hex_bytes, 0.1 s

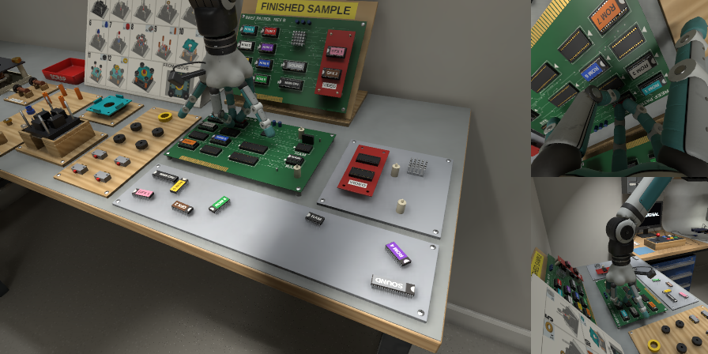R -97 375 654, 1 100 1, 45 -2 89, 10, tips 0 -12 146, 109 -35 133, 8 11 145, -8 11 145, -106 -35 135. Camera 406, -5 64 77, 100 7 0

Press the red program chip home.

7AB8056FE806803871CC48007B48068137FA7ED8258348077DB8358087E27F27E4
